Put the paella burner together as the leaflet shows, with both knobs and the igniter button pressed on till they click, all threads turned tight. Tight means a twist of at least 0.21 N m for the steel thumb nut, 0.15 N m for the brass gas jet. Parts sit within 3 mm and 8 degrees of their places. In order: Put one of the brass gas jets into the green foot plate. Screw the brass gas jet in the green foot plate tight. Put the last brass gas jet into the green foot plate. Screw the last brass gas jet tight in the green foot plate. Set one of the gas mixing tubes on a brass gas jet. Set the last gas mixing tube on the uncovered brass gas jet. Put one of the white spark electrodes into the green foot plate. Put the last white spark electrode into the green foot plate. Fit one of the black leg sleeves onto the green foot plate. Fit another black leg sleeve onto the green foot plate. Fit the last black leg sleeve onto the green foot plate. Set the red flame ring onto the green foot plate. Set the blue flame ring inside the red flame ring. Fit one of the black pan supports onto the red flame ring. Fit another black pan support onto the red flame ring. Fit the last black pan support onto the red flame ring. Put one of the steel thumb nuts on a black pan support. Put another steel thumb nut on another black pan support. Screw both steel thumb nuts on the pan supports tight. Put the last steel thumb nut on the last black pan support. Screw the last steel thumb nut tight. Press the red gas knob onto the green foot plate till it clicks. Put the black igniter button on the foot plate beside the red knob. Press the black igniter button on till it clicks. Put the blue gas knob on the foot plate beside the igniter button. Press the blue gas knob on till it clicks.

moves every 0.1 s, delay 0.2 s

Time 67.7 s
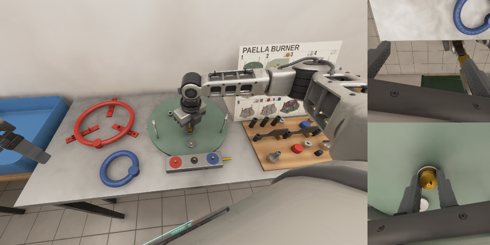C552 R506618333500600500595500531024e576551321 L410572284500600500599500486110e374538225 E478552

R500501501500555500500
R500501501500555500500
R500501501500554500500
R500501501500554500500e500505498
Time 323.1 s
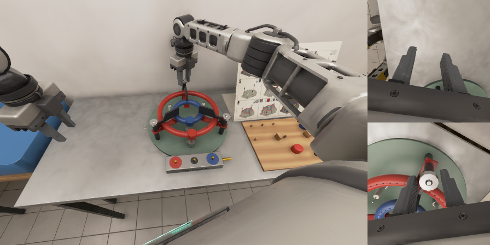C552 R501597384500600500557500582035e546539328 L418581305500600500504500600038e380531244 E478552

R500500500500448501500e502497500
R500500500500448500500
R500500500501450500500
R500500500500466500500
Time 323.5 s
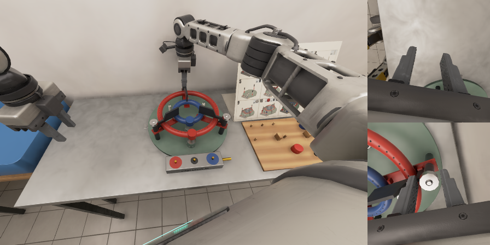C552 R501597384500600499482501598035e546538328 L418581305500600500504500600038e380531244 E478552

R500500500500487500500
hold
R500500500500500500487
hold
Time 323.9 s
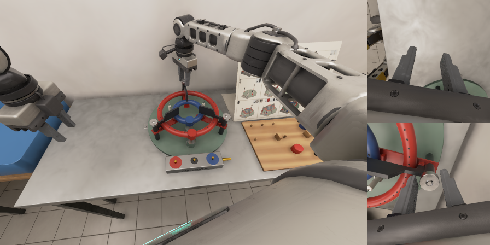C552 R501597384500600499445501583035e546538328 L418581305500600500504500600038e380531244 E478552

hold
hold
hold
hold
R501500500500502500500
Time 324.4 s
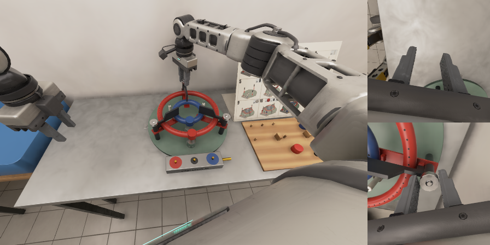C552 R500597384500600499445500583027e546538328 L418581305500600500504500600038e380531244 E478552

R501500500500518500493
R501500500500538500500
R501500499500549500500e501499501
R501500499500551499500
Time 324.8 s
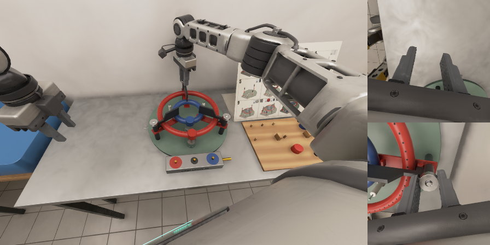C552 R501597384500600500470500595027e546539328 L418581305500600500504500600038e380531244 E478552

R501500499500552499500
R501500499500552500500
R501500499500552500500
R501500499499552500500e501498500
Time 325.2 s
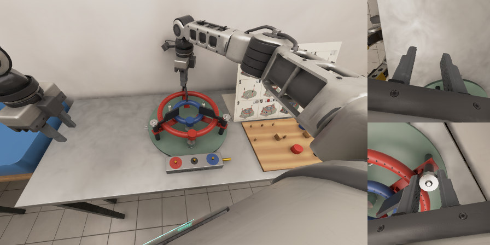C552 R501597384500600500546500589027e546539328 L418582305500600500504500600038e380531244 E478552

R501500499499552500500
R501500499500552499500
R501500499499551499500
R500500499499551500500
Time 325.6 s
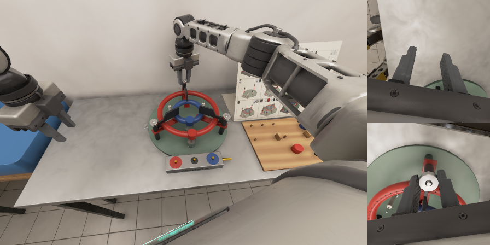C552 R501597384500600500596500530027e546539328 L418581305500600500504500600038e380531244 E478552

R500500499500552500500
R500500499500552500500e502499500
R500500499500552500500
R500500499500552500500
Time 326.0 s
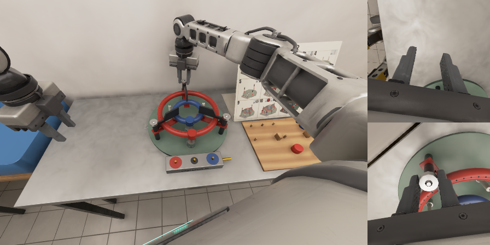C552 R500597384500600500589500454027e546539328 L418581305500600500504500600038e380531244 E478552

R500500499500552500500
R500500499500551500500
R500500499499551500500
R500500499499550500510e498498501
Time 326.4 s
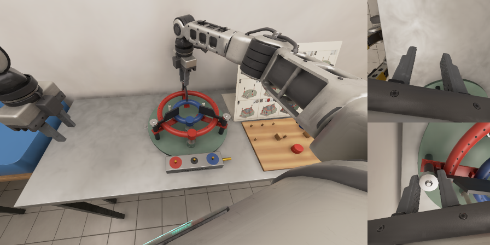C552 R501597384500600500530500405027e546541328 L418581305500600500504500600038e380531244 E478552

R500500499500534499508
hold
R500500500500485500500
R500500500500462501500
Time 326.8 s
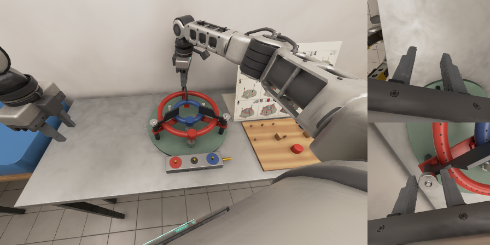C552 R501597384501600500481500402035e546540328 L418581305500600500504500600038e380531244 E478552

R500500500500451501500
R500500500500448500500
R500500500500448500500
R500500500500448500500
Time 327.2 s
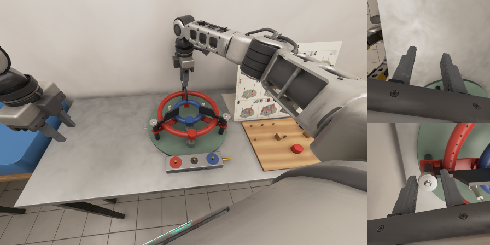C552 R501597384500600500555500416035e546540328 L418581305500600500504500600038e380531244 E478552

R500500500500449500500e499497501
R500500500500449500500
R500500501500448500500
R500500500500448500500
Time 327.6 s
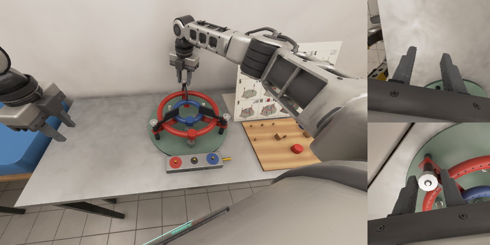C552 R501597384500600500595500469035e546540328 L418581305500600500504500600038e380531244 E478552

R500500500500448500500e500496501
R500500500500448500500
R500500500500449500500
R500500500500449500500
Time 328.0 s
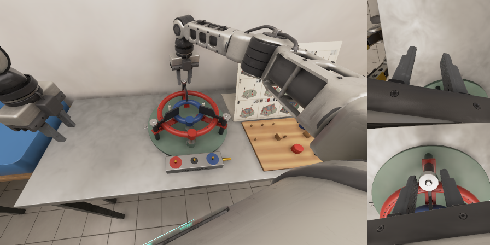C552 R501597384500600500589500546035e546539328 L418581305500600500504500600038e380531244 E478552

R500500500500448500500
R500500500500448500500
R500500500500448500500e499497501
R500500500500448500500
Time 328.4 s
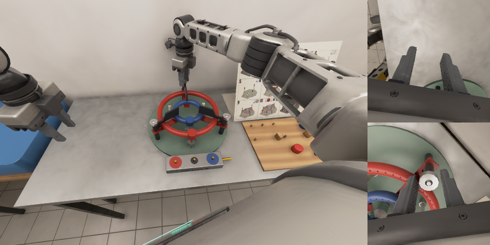C552 R501597384500600500530500595035e546539328 L418581305500600500504500600038e380531244 E478552

R500500500500449500500
R500500500500450500500
R500500500500466500500
R500500500500487500500
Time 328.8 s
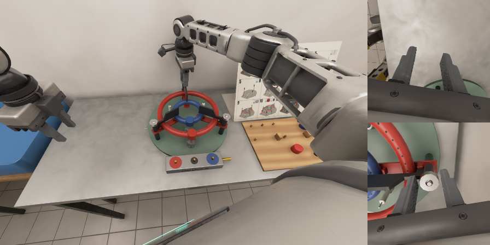C552 R501597384500600500455500589035e546539328 L418581305500600500504500600038e380531244 E478552

hold
R500500500500500500487
hold
hold
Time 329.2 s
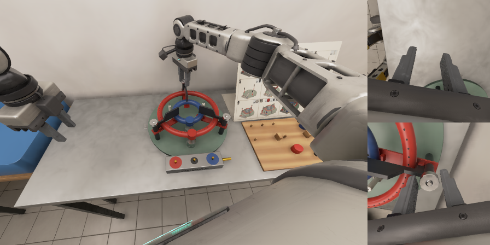C552 R501597384500600500445500583030e546539328 L418581305500600500504500600038e380531244 E478552

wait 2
R500500499499500500495
hold
R501500499500500500500
hold
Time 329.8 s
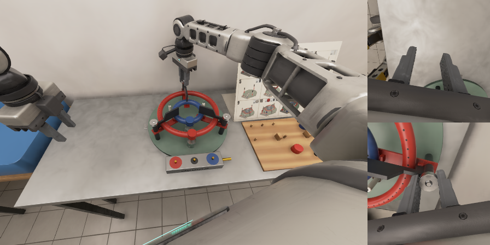C552 R501597384500600500445500583025e546539328 L418581305500600500504500600038e380531244 E478552

hold
R500500499500522500500
R500500499500543500500e500498501
R501500499500551500500
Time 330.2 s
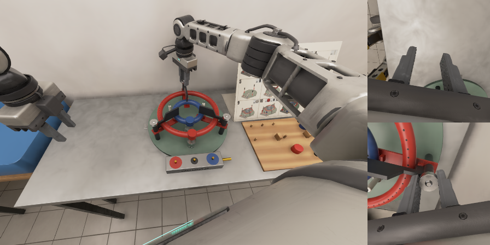C552 R501597384500600500456500590025e546539328 L418581305500600500504500600038e380531244 E478552

R501500499499552500500
R501500499499553500500
R501500499500553499500
R501500499499552499500e498499500
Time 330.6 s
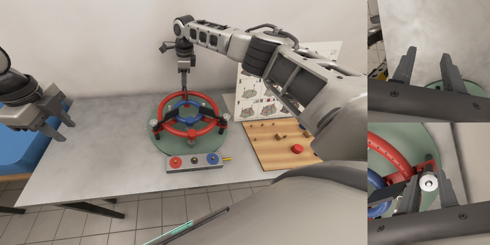C552 R500597384500600500531500595025e546539328 L418581305500600500504500600038e380531244 E478552

R501500499499552500500
R501500499500553500500
R501500499500553500500
R500500499500553500500
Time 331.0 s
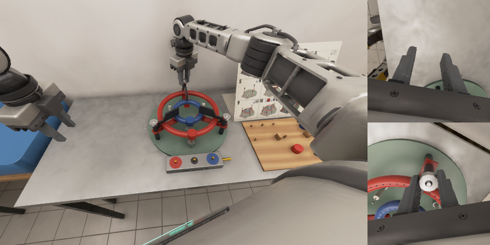C552 R501597384500600500584500554025e546539328 L418581305500600500504500600038e380531244 E478552

R500500499499552500500e499498500
R500500499499552500500
R500500499500553499500
R500500499500552499500
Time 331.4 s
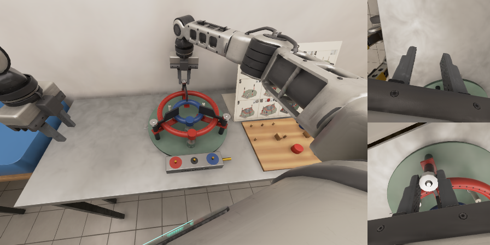C552 R501597384500600500595500469025e546539328 L418581305500600500504500600038e380531244 E478552

R500500499500552500500
R500500499500552500500
R500500499500552500500e500499501
R500500499500551500500
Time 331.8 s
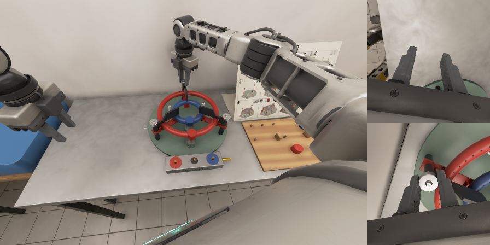C552 R501597384500600500544500410025e546541328 L418582305500600500504500600038e380531244 E478552

R500500499500548500510
R500500499500530500500
R500500499500511500500
hold
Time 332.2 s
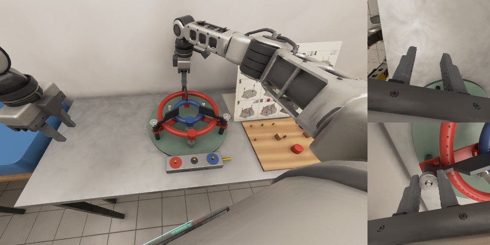C552 R501597384500600500484500401025e546541328 L418581305500600500504500600038e380531244 E478552

hold
R500500500500499500500
R500500501500496500500
R500500501500478500500
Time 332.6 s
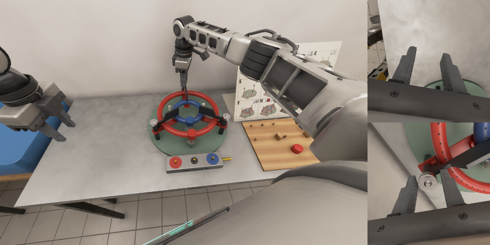C552 R501597384500600500480500402035e546541328 L418581305500600500504500600038e380531244 E478552

R500499500500458500500
R500499500500450500500
R500500500500449500500e500496501
R500500500500448500500
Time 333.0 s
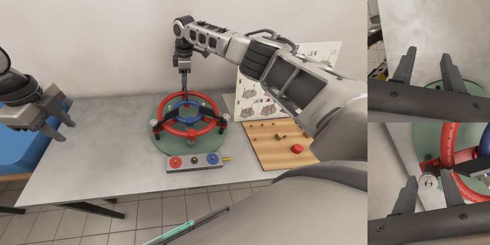C552 R501597384500600500522500402035e546541328 L418581305500600500504500600038e380531244 E478552

R500500500500448500500
R500500500499448500500
R500500500499449500500
R500500500500449501500
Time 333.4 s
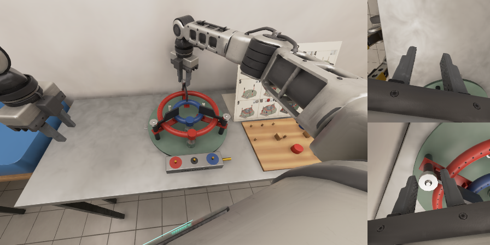C552 R501597384500600500585500447035e545540328 L418581305500600500504500600038e380531244 E478552

R500500500500448501500e501497501
R500500500500448500500
R500499500500448500500
R500500500500448500500
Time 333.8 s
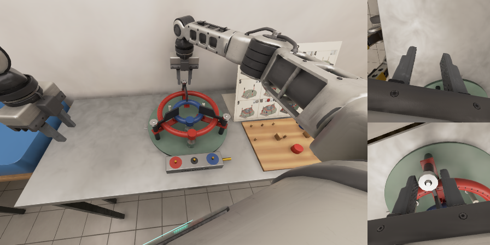C552 R501597384500600499598500522035e546539328 L418581305500600500504500600038e380531244 E478552

R500501500500449500500
R500501500500449500500e501496500
R500500500500448500500
R500499500500448501500
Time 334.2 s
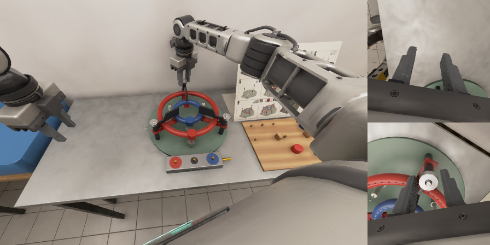C552 R501597384500600499545500589035e546539328 L418581305500600500504500600038e380531244 E478552

R500500500500448500500
R501500500500449500500
R500500500500452500500
R500500500500470500500
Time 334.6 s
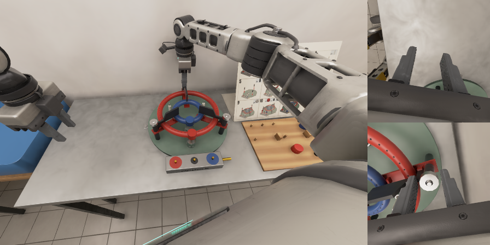C552 R501597384500600500478500598035e546539328 L418581305500600500504500600038e380531244 E478552

hold
R500500500500499500500
R500500500500500500486
hold
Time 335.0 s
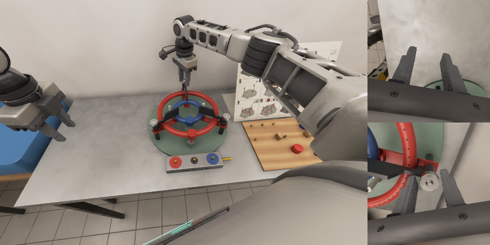C552 R501597384500600499445501583035e546539328 L418581305500600500504500600038e380531244 E478552

hold
hold
R500500499500504500500
R500500499500522500495
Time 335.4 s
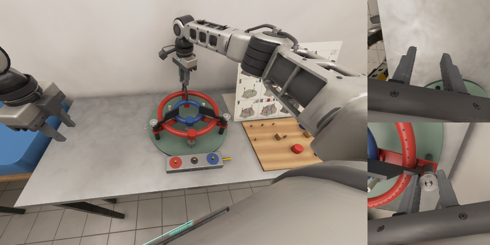C552 R501597384500600500445500583025e546539328 L418581305500600500504500600038e380531244 E478552

R500500499500541500500e500498501
R500500499500550500500
R500500499500552500500
R500500499500552500500
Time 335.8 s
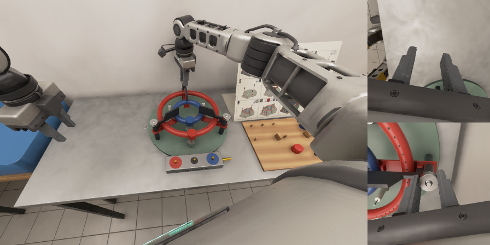C552 R500597384500600500483500599025e546538328 L418581305500600500504500600038e380531244 E478552

R500500499500552500500
R500500499500553500500e500498501
R500500499500553500500
R500500499500552500500
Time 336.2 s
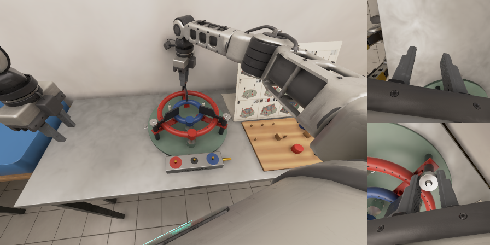C552 R501597384500600500557500582025e546539328 L418581305500600500504500600038e380531244 E478552

R500500499499552500500
R500500499499552500500
R500500499500552500500
R500500499500552500500e500500501
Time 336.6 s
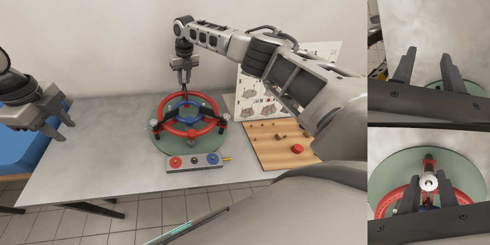C552 R501597384500600500599500517025e546540328 L418581305500600500504500600038e380531244 E478552

R500500499500552500500
R500500499500552500500
R500500499499551500500
R500500499499551500500e499499500
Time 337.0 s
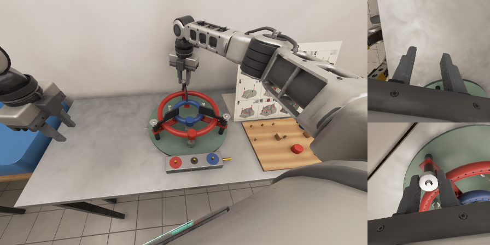C552 R501597384500600500581500442025e546540328 L418581305500600500504500600038e380531244 E478552

R500500499500552499500
R501500499500552499500
R500500499499548500500
R500500499499530500500
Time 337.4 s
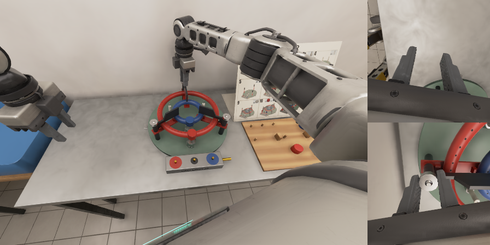C552 R500598384500600500517500401025e546541328 L418582305500600500504500600038e380531244 E478552

R500500499500511500500
hold
hold
R501500499500499500510
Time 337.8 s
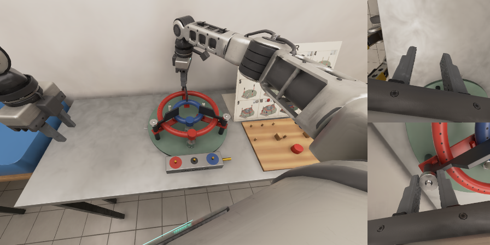C552 R500598384500600500480500402025e546541328 L418582305500600500504500600038e380531244 E478552

hold
hold
hold
R500500501500496500500
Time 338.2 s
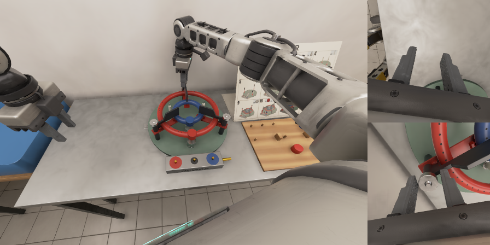C552 R501598384500600500480500402035e546541328 L418581305500600500504500600038e380531244 E478552

R500500501500478500500
R499500500500459500500
R499500500500450500500e499495501
R500500500500449500500
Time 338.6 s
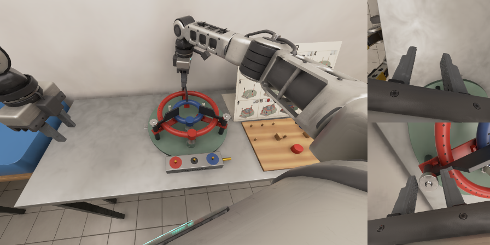C552 R501598384500600500503500400035e546541328 L418582305500600500504500600038e380531244 E478552

R501499500500449500500
R500500500500448500500
R500500500500448500500
R500500500500448500500
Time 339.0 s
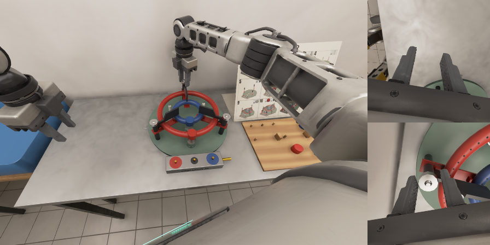C552 R501597384500600500572500431035e546540328 L418581305500600500504500600038e380531244 E478552

R500500500500449500500
R500500500499449500500e499496500
R500500500499448500500
R500499500500448501500
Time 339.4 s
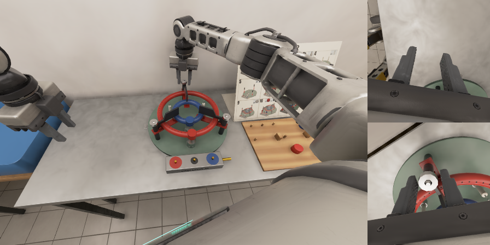C552 R501598384500600500600500502035e546539328 L418581305500600500504500600038e380531244 E478552

R500500500500448501500
R500500500500448500500
R499500500500449500500e498498500
R500500500500449500500
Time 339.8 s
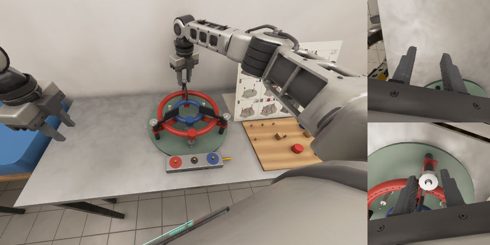C552 R501597384500600499569501573035e546539328 L418581305500600500504500600038e380531244 E478552

R500500500500448500500
R500501500500448500500
R500500500500448500500e501497500
R500500500500452501500
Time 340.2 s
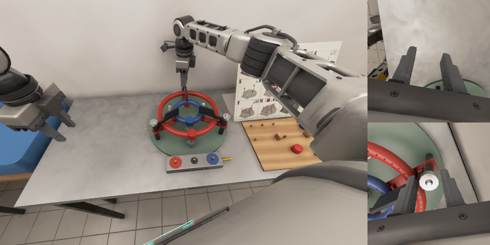C552 R501597384500600499488501599035e545539328 L418581305500600500504500600038e380531244 E478552

R500499500500470501500
R500500500
hold
R500500500500500500486
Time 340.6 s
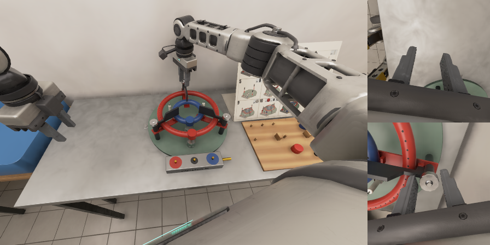C552 R500597384500600499445500583035e546538328 L418581305500600500504500600038e380531244 E478552

hold
hold
hold
R501500500500504499495
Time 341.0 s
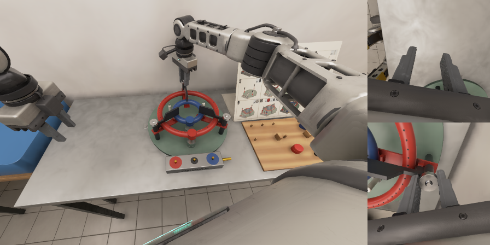C552 R500597384500600499444500583025e546538328 L418581305500600500504500600038e380531244 E478552

R501500500500522499500
R501500500500542499500
R501500499500550500500
R501500499500551500500e502498501
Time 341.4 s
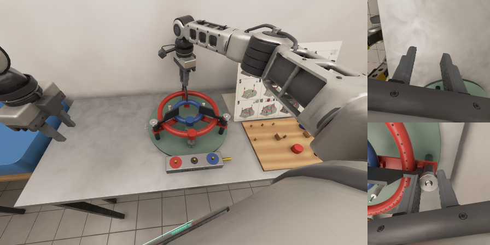C552 R501597384500600500484500599025e546539328 L418581305500600500504500600038e380531244 E478552

R501500499500552499500
R501500499500552499500
R501500499499552500500
R501500499499552500500
